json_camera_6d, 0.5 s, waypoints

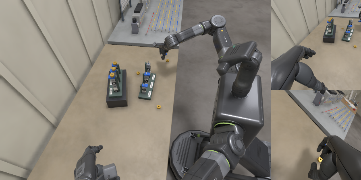R 197 -254 1180, 0 64 76, -11 -76 64, 20, tips 17 22 106, 17 71 107, 6 44 74, -10 41 66, -21 39 59. L -92 238 510, 41 36 84, 59 59 -55, 96, tips 15 12 123, 21 -106 124, 4 -106 125, -13 -107 122, -28 -104 102. Base. Camera 871, -8 -63 -77
{"right": {"position": [0.197, -0.254, 1.180], "rotation": [-0.993, 0.086, -0.076, -0.115, -0.760, 0.640], "gripper": 0.020, "thumb": [0.017, 0.022, 0.106], "index": [0.017, 0.071, 0.107], "middle": [0.006, 0.044, 0.074], "ring": [-0.010, 0.041, 0.066], "little": [-0.021, 0.039, 0.059]}, "left": {"position": [-0.092, 0.238, 0.510], "rotation": [0.689, -0.724, -0.032, 0.594, 0.590, -0.547], "gripper": 0.096, "thumb": [0.015, 0.012, 0.123], "index": [0.021, -0.106, 0.124], "middle": [0.004, -0.106, 0.125], "ring": [-0.013, -0.107, 0.122], "little": [-0.028, -0.104, 0.102]}, "base": [0.000, 0.000, 0.000]}

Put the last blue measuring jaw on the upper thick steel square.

{"right": {"position": [0.251, -0.321, 1.333], "rotation": [-0.960, 0.174, -0.220, -0.276, -0.729, 0.626], "gripper": 0.020, "thumb": [0.017, 0.022, 0.106], "index": [0.017, 0.072, 0.108], "middle": [0.006, 0.044, 0.074], "ring": [-0.010, 0.041, 0.065], "little": [-0.021, 0.039, 0.059]}, "left": {"position": [-0.091, 0.237, 0.510], "rotation": [0.690, -0.723, -0.032, 0.594, 0.590, -0.547], "gripper": 0.096, "thumb": [0.015, 0.012, 0.123], "index": [0.021, -0.106, 0.124], "middle": [0.004, -0.106, 0.125], "ring": [-0.013, -0.107, 0.122], "little": [-0.028, -0.104, 0.102]}, "base": [0.000, 0.000, 0.000]}
